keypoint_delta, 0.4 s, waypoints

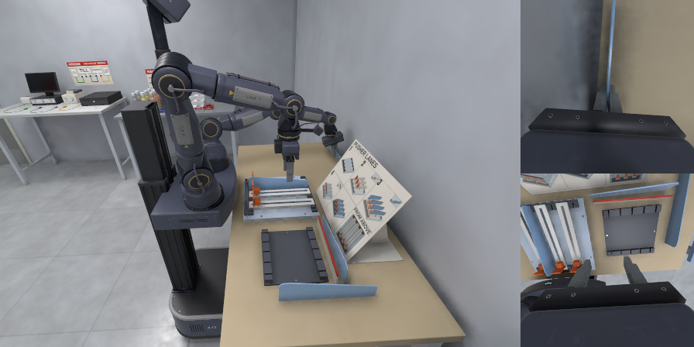R 77 408 703, 0 100 0, 4 0 -100, 60. L 421 644 1315, 29 96 1, -95 29 -6, 4. Base. Camera 1500, -2 50 86, 100 4 0

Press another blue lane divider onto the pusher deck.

R500500500 L500495500504499501496502500 B500500500
